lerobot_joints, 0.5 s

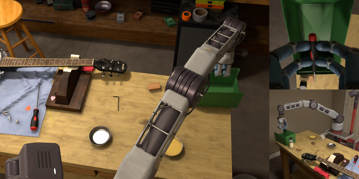R joints 23 56 44 0 80 148, 941 -298 169, -1 0 -100, -99 -16 1, 9, tips 19 -14 130, 18 11 129, -18 9 131, -18 -11 131. Torso joints 466. Base. Camera -5 -127 1194, 60 15 -79, 21 -98 -2
{"j1.pos": 23.4, "j2.pos": 56.1, "j3.pos": 44.3, "j4.pos": -0.2, "j5.pos": 80.2, "j6.pos": 147.5, "grip.pos": 7, "thumb_x.pos": 19.0, "thumb_y.pos": -13.6, "thumb_z.pos": 130.1, "index_x.pos": 18.4, "index_y.pos": 11.3, "index_z.pos": 129.4, "middle_x.pos": -18.4, "middle_y.pos": 8.6, "middle_z.pos": 130.9, "ring_x.pos": -18.4, "ring_y.pos": -10.7, "ring_z.pos": 131.0, "t1.pos": 465.7, "forward.pos": 0.0, "left.pos": 0.0, "turn_left.pos": 0.0}

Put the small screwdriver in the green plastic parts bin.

{"j1.pos": 24.5, "j2.pos": 58.3, "j3.pos": 51.9, "j4.pos": 0.2, "j5.pos": 70.1, "j6.pos": 146.8, "grip.pos": 0, "thumb_x.pos": 18.6, "thumb_y.pos": 2.4, "thumb_z.pos": 119.2, "index_x.pos": 18.4, "index_y.pos": -16.2, "index_z.pos": 103.3, "middle_x.pos": -18.4, "middle_y.pos": -12.4, "middle_z.pos": 115.9, "ring_x.pos": -18.4, "ring_y.pos": 13.9, "ring_z.pos": 111.7, "t1.pos": 465.7, "forward.pos": 0.0, "left.pos": -0.5, "turn_left.pos": 0.0}
